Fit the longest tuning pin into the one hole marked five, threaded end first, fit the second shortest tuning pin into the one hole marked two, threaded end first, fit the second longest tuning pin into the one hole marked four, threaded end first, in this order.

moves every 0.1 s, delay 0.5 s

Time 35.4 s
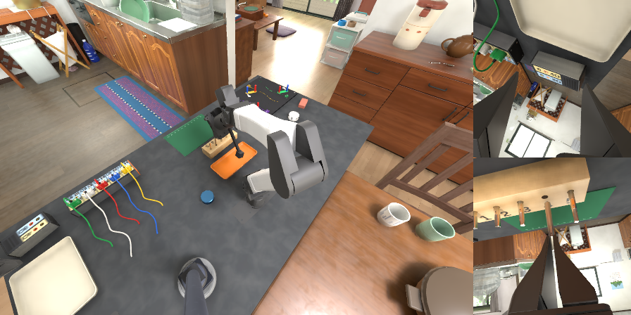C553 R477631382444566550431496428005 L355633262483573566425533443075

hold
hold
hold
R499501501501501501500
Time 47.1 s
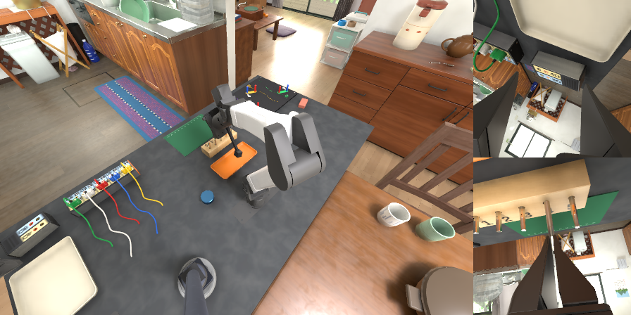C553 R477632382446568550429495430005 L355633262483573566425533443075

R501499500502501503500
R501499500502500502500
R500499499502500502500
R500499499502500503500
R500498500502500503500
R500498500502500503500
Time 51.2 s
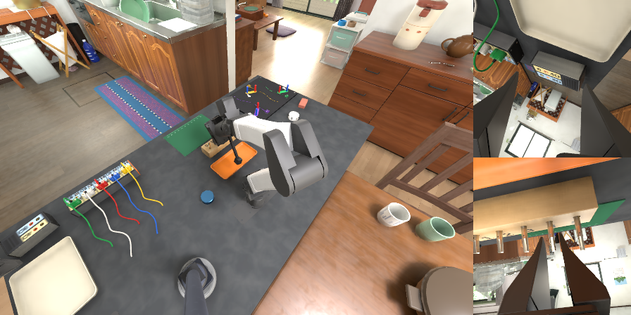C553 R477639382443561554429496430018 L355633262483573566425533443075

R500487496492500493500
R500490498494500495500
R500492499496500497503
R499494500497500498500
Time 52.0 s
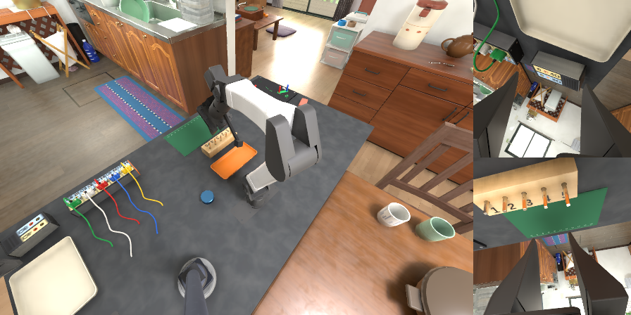C553 R478622380455579541428495431037 L355633262483573566425533443075

hold
hold
hold
hold
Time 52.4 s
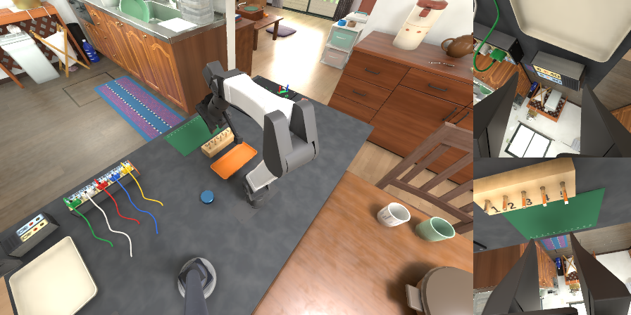C553 R478621379456581539428494431040 L355633262483573566425533443075

hold
hold
hold
hold
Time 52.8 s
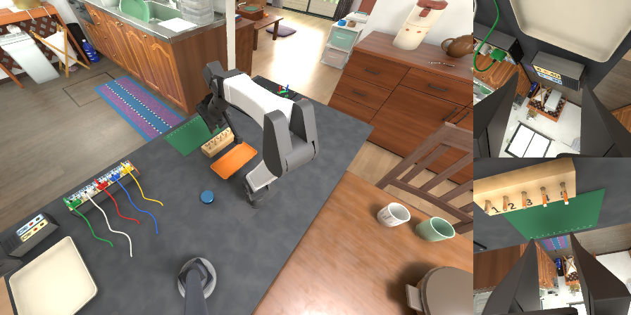C553 R478621379456581539428494431040 L355633262483573566425533443075

hold
hold
hold
hold
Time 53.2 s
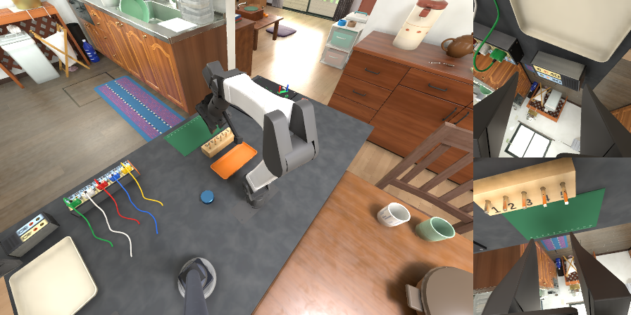C553 R478621379456581539428494431040 L355633262483573566425533443075

done
